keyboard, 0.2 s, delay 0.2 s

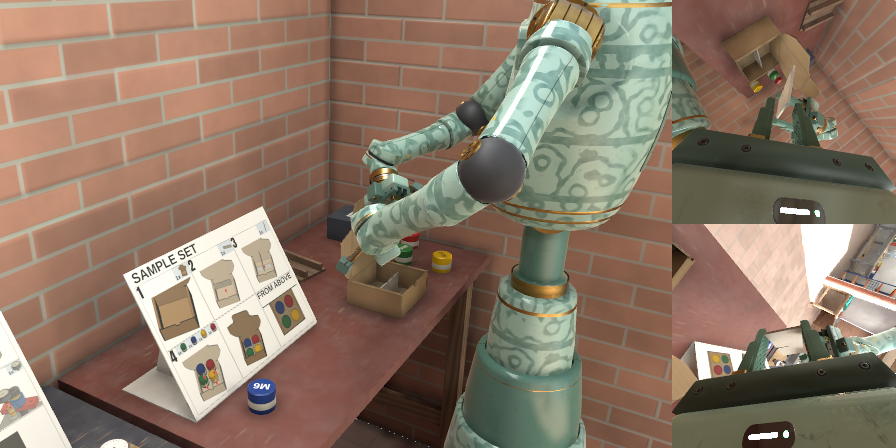R 130 546 1327, 7 59 -80, 55 -69 -46, 45. L 88 530 1242, 5 48 88, -55 -72 42, 26. Base. Camera 784, 1 37 93, 100 -1 0

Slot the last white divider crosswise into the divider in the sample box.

R> x5 L> w1
